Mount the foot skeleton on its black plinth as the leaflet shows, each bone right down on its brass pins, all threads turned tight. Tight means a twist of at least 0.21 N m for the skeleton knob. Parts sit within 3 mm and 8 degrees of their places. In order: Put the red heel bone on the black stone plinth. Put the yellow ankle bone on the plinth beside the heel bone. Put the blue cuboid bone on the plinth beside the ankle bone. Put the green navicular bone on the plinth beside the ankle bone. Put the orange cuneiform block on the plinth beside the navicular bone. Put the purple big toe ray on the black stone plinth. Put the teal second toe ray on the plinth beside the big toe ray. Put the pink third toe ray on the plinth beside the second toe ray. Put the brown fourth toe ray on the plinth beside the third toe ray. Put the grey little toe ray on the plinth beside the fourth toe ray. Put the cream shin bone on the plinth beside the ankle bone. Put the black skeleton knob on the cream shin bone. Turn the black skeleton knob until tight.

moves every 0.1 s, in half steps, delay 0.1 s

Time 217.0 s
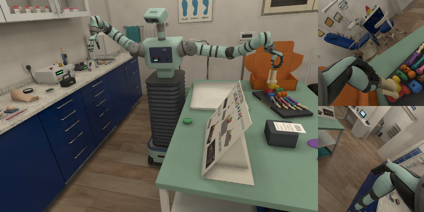C526 R383548607500600500473500404081t513490603i518589604m503590605e388523701 L683591557500600500400500496023t513479604i518444605m503442605e630577619

L500506502
L500504502t502481494i499510497
L500496502t502477492i498512495m501510496
hold
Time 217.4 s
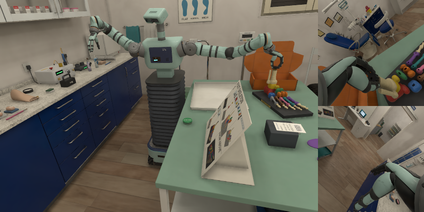C526 R382549607500600500473500404081t513490603i518589604m503590605e388523701 L683592557501600500400501496023t513478604i519445605m503442605e630578619

Lm501511496
Li500512496
hold
hold
L500498502500510500500t501483495i499508498m501509498
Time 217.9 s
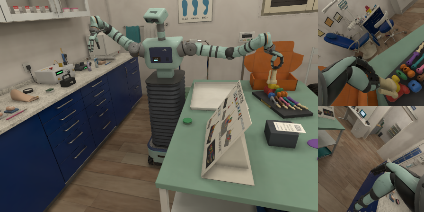C526 R383548607500600500473500404081t513490603i518589604m503590605e388523701 L683592557500600500400500496022t513478604i518445604m503442605e630578619

L500498502500538500500t501485496i499507499m500508498
L498498502500566500500i499507498
L499498504500588500500t501483495i499508497
L499498504500600500500t501482495i499510497m501509497
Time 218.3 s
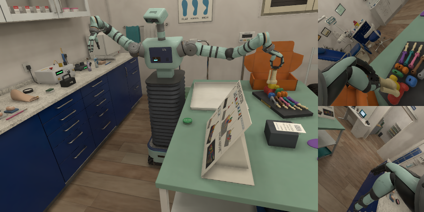C526 R383549607500600500473500404081t513490603i518589604m503590605e388523701 L683592557500600500405500532023t513479604i518445605m503442606e632580624

L499500504500602500500t500481494
L499500504500604500500
L501498504500604500500i499509497
L503498503500600502500
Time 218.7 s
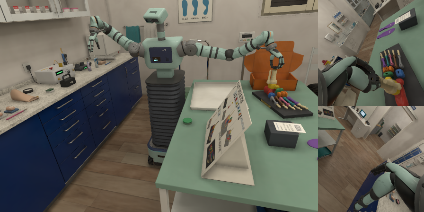C526 R382549607500600500473500404081t513490603i518589604m503590605e388523701 L682592558501600500456500590022t514479604i518445605m503443605e632583629

L504500501500588502500
L502500502498568500500t497481494m501507497
L502498502498536500500
hold
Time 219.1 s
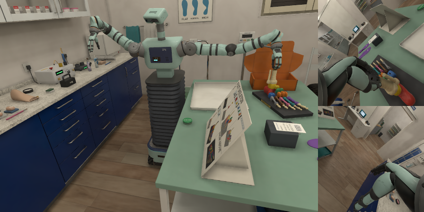C526 R382549607500600500473500404081t513490603i518589604m503590605e388523701 L682592558500600499512501599023t516479604i517445605m503444605e631572620

hold
L502498502500500500500t495481494i500508498m500506498
hold
hold
